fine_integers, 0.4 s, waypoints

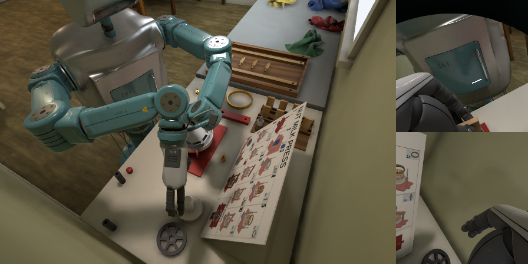R 658 -148 996, 0 0 -100, 64 -77 0, 96, tips 15 -12 123, 21 105 125, 4 106 125. L 421 46 932, -30 30 -91, 92 34 -19, 3, tips 14 -37 125, 20 -54 126, 4 -56 125. Base. Camera 862 -243 1482, -49 39 -78, 68 73 -6
65792,-14840,99571,29518,10690,35,9600,1494,-1228,12276,2131,10451,12465,408,10609,12539,42140,4606,93177,-15910,-21950,-979,333,1438,-3682,12462,2040,-5429,12569,374,-5602,12486,0,0,0

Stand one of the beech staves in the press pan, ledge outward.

65793,-14836,99571,29518,10690,35,9586,1500,-1238,12273,2133,10584,12414,425,10629,12546,41815,4545,92734,-15943,-22224,-1552,0,1586,-5064,12027,1991,-4447,12184,404,-5263,12314,-5,5,0
